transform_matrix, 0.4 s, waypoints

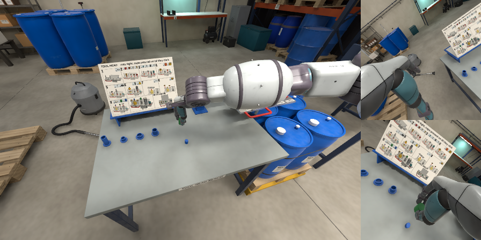R 693 -143 182, 0 0 -100, 100 4 0, 19, tips 22 36 153, 34 75 154, 9 75 154. L 636 544 434, 1 0 -100, -100 -1 -1, 119, tips 21 14 152, 30 -130 154, 6 -130 154. Base. Head -14 44. Camera 219 -20 647, 70 -18 -69, -24 -97 0
right matrix: -0.035 0.999 -0.002 0.693 0.999 0.035 0.001 -0.143 0.001 -0.002 -1.000 0.182; gripper: 0.019; thumb: 0.022 0.036 0.153; index: 0.034 0.075 0.154; middle: 0.009 0.075 0.154
left matrix: 0.006 -1.000 0.007 0.636 -1.000 -0.006 -0.004 0.544 0.004 -0.007 -1.000 0.434; gripper: 0.119; thumb: 0.021 0.014 0.152; index: 0.030 -0.130 0.154; middle: 0.006 -0.130 0.154
base: 0.000 0.000 0.000
head: -0.246 0.766

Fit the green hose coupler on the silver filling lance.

right matrix: -0.034 0.999 -0.005 0.709 0.999 0.034 0.000 -0.230 0.000 -0.005 -1.000 0.234; gripper: 0.004; thumb: 0.023 0.051 0.149; index: 0.032 0.068 0.152; middle: 0.008 0.066 0.151
left matrix: 0.006 -1.000 0.006 0.635 -1.000 -0.006 -0.003 0.544 0.003 -0.006 -1.000 0.433; thumb: 0.021 0.013 0.152
base: 0.000 0.000 0.001
